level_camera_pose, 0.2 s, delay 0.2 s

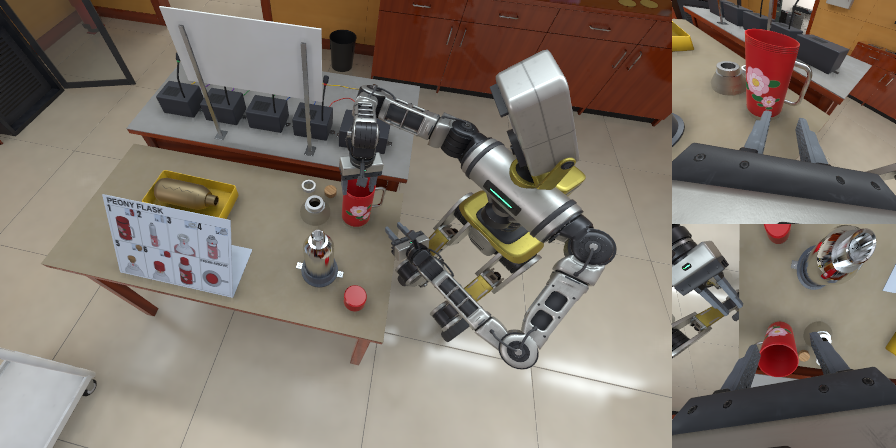R 82 762 604, 0 100 0, -98 0 -18, 70. L 218 941 576, -38 34 86, 91 0 41, 36. Base. Camera 1089, 2 85 53, 100 -2 0
R521691401500600500402500482070 L555735394462534586591500541036 B500500500

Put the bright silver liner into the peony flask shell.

R520691401500600500402500482070 B500500421
